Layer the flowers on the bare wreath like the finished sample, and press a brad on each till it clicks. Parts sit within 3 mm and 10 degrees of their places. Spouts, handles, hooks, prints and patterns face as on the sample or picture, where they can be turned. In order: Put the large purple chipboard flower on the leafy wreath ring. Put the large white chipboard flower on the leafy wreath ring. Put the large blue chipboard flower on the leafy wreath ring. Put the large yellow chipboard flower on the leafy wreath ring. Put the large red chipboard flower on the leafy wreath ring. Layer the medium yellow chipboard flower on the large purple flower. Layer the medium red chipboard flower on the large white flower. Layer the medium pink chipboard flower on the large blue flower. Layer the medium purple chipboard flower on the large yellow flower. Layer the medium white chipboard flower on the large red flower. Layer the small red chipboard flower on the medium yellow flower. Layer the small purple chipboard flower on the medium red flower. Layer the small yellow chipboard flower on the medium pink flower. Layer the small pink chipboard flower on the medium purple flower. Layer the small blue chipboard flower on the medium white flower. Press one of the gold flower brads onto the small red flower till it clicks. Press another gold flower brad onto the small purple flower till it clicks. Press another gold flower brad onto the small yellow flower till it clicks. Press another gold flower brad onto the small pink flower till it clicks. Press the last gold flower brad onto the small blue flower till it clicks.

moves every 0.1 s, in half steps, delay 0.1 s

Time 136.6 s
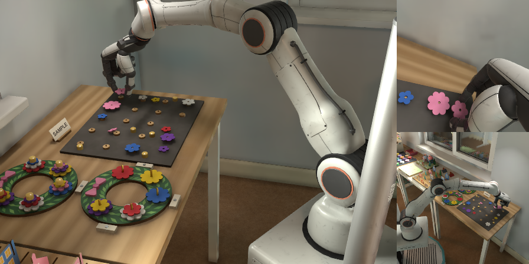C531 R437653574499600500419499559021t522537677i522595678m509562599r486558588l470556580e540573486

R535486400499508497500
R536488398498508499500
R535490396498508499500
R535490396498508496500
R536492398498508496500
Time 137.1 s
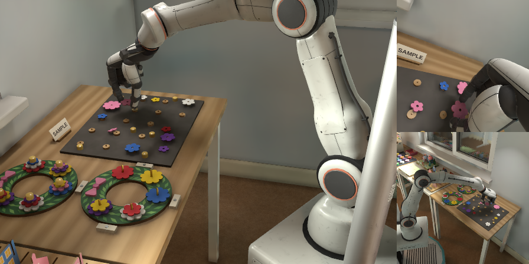C531 R446649547498600501424498565021t522537677i522595678m509562599r486558588l470556580e554558466

R536494398497508498500
R536496398498508499500
R536496398499508497500
R536496398498508496500
R533498399497510498500
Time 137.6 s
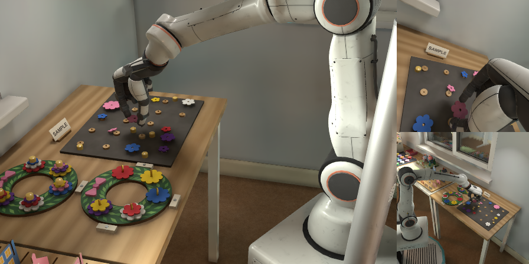C531 R455648519499600501430498571021t522537677i522595678m509562599r486558588l470556580e569552451

R534500397497510498500
R534500397497508498500
R534500397498508499500
R534502397498508499500
R536504398498508496500
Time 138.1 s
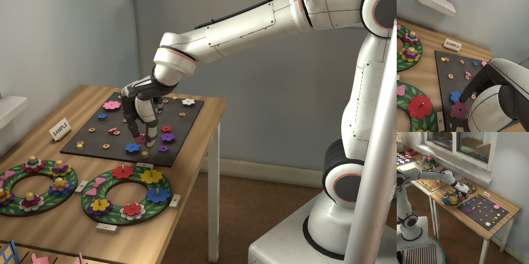C531 R464648491499600501436498577021t522537677i522595678m509562599r486558588l470556580e585551443

R534506402498508496500
R528508412497506498500
R524510424497506498500
R518512446
R511512465
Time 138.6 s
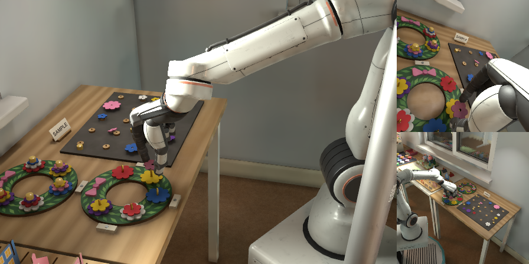C531 R472650466499600502442498581021t522537677i522595678m509562599r486558588l470556580e594552445

R505508487
R502502497
hold
hold
R502500492498496499500
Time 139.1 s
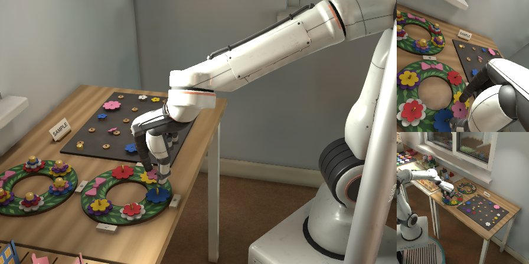C531 R474652462500600500442500582021t522537677i522595678m509562599r486558588l470556580e594552446

R504502481498494499500
R506504478500492500500
R506506482500492500500
R504508489
R503510495
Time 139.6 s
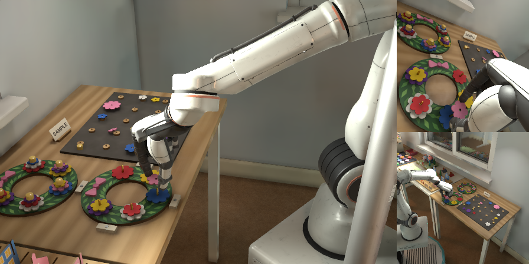C531 R475653458500600500438500578021t522537677i522595678m509562599r486558588l470556580e596552446

R501512498
R500512500
R502512501499498502500
R502512501
R502514501
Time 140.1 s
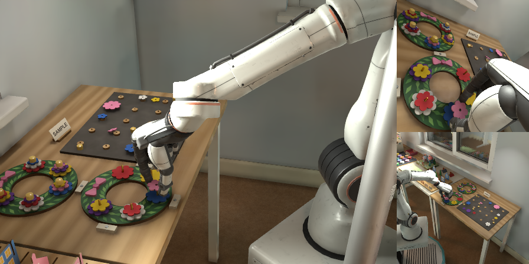C531 R475656457500600500437500578021t522537677i522595678m509562599r486558588l470556580e595552446

R502518501
R502516501
R500512500
R500506500
hold
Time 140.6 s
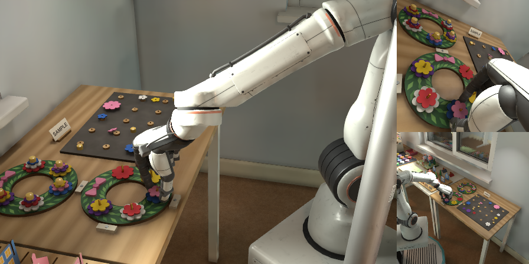C531 R475661457500600500437500577021t522537677i522595678m509562599r486558588l470556580e593551446

hold
Rt500502500i500498500
Rt500499500i500499500
Ri500501500
Rt500498500i500502500
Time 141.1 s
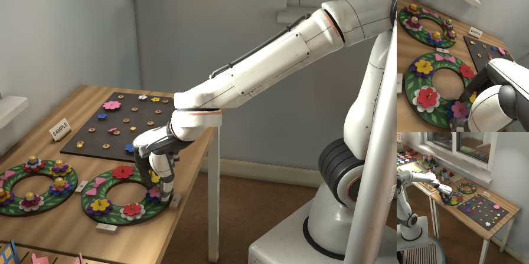C531 R475661457500600500437500577021t521536677i521595679m509562599r486558588l470556580e593551446

Rt500498500i500503500
R502498501t500497500i500503500
Rt500492500i500509500m500500503r500499502l500500502
Rt500491500i499510500r500500503
Rt500494500m500500503r500500503l500500503
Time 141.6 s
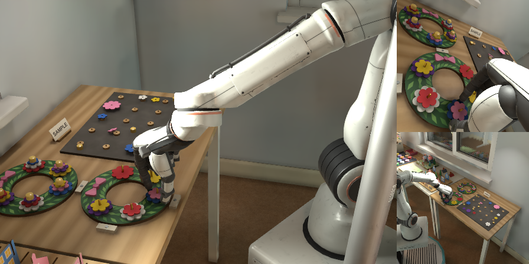C531 R475661457500600500437500577028t521532677i522600679m509562600r486558588l470556580e593551446

Ri500503499m500500503r500500503
Rm500500503l500499502
Rr500499502
R502494501
R501488503m500500501
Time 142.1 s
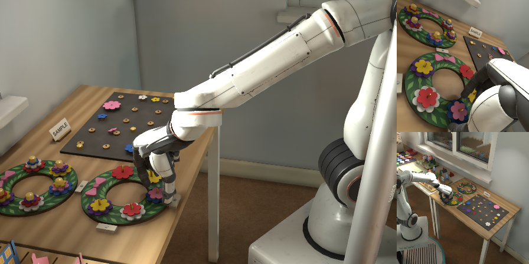C531 R475661457500600500437500577038t521525677i522608678m509562605r486557593l469555584e593551446

R501480514
R501474531500496500500
R502472552500486500500
R503476571500476500500
R504482581500470500500l501500501
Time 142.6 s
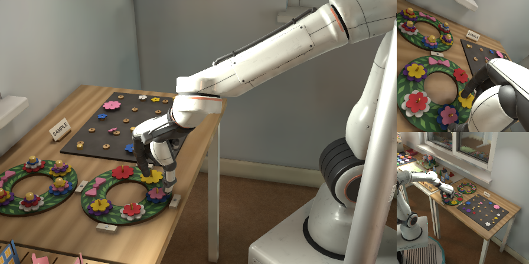C531 R475656463500600499433500574038t521525677i522608678m509562605r486557593l469555584e597552445

R503488578502470501500
R503492574502472501500
R503494567502474501500
R503496562502476501500
R503496562502478501500
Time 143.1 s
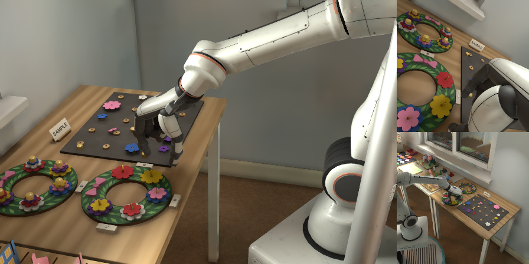C531 R475653482501600499416501554038t521525677i522608678m509562605r486557593l470555585e598552439

R503498562502478501500
R503500558502478501500
R502500559502476501500
R501502561502476501500
R501504566502474501500
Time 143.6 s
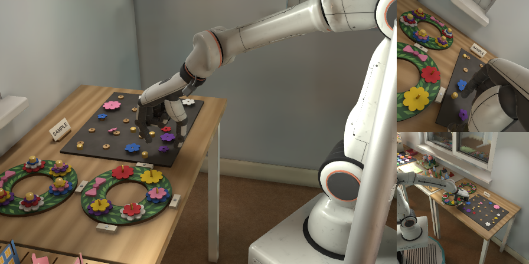C531 R476653499501600499406501534038t521525677i522608678m509562605r486557593l470555585e589551439

R502506568502474501500
R502510568500474500500
R502514559500478500500
R504516541502486501500
R503512523502494501500
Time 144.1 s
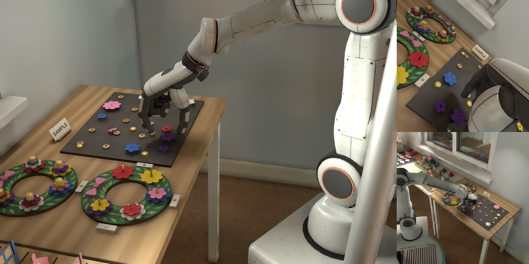C531 R476655516500600499401500511038t521525677i522608678m509562605r486557593l470555585e576551450

hold
hold
hold
hold
R503512499t500506500i500496500
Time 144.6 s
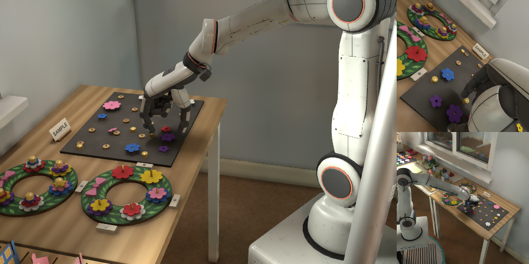C531 R476657519500600500400500509038t521525677i522608678m509562605r486557593l470555585e574551452

R503522499
R502524501t500506500i500496500
R502520501t500505500i499496500
R503512499t500504500
Rt500504500i500496500
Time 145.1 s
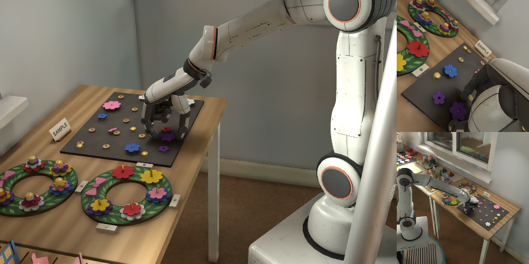C531 R476662520500600500400500509029t521532677i522604678m509562605r486557593l470555585e573551454

Rt500504500i500496500
R500500500t500505500i500496500
Rt500505500i500496500
Rt500506499i500496500
Rt500507499i500496500
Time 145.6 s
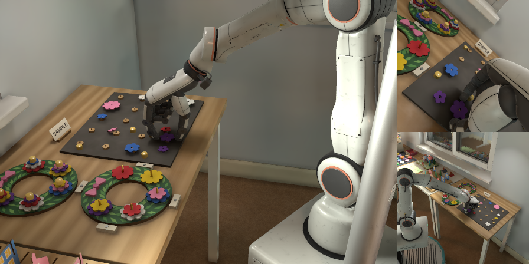C531 R477662519500600500400500509024t521535677i521599678m509562605r486557593l470555585e573551454

Ri500496500
Rt501503499i500498499m500500499l500500499
R501498498m500500497r499501497l500501497
R501496498i500497499m500500496r500500496
R500492500m500500496r500500496l500501497
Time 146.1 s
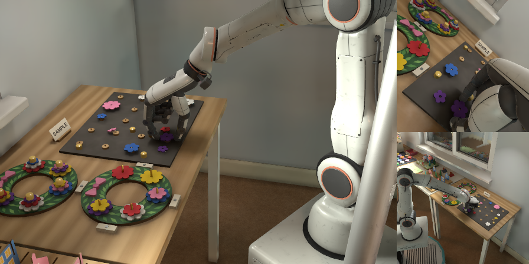C531 R477662519500600500400500509020t521538676i522597678m509562604r486557593l470556584e573551454

R502486501t500503500m500500496r500501497l500500497
R501478498500498500500
R501466491500496500500
R499456478500492500500
R495454458500482500500
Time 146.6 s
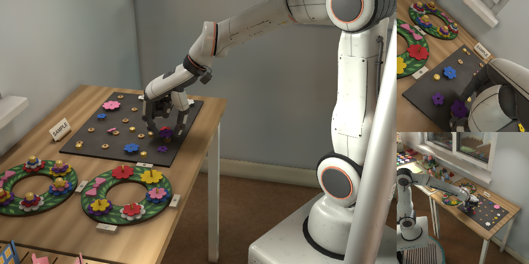C531 R476657519500600500400500507020t521538677i521597678m509562599r486558588l469556580e574551452

R492458438500470500500
R490468425498464499500
R490476418498464499500
R489488415498464499500
R491496416498466499500
